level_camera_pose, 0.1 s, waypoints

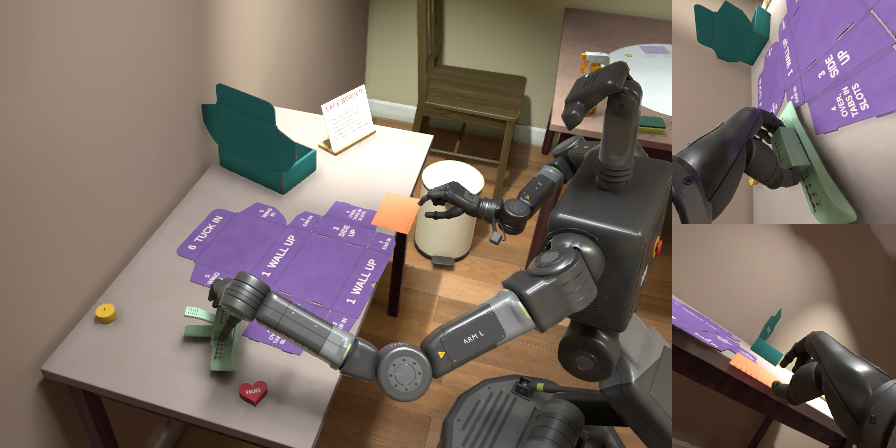R 253 1027 1306, -79 55 26, -52 -84 17, 13, tips 15 27 124, 16 66 125, 6 44 74, -10 40 66, -22 39 60. L -210 1003 891, -42 91 1, -3 0 -100, 64, tips 16 -7 125, 21 -86 126, 4 -86 125, -13 -81 122, -27 -83 109. Base. Camera 1861, 1 64 77, 100 -2 0
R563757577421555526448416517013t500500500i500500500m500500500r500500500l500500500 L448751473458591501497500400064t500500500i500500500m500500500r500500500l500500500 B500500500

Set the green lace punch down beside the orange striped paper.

R563758577417548529455412515013i500500501r500501499l500500501 L457747483458591500499500400049t500466494i500518498m501512498r500503499l500501500
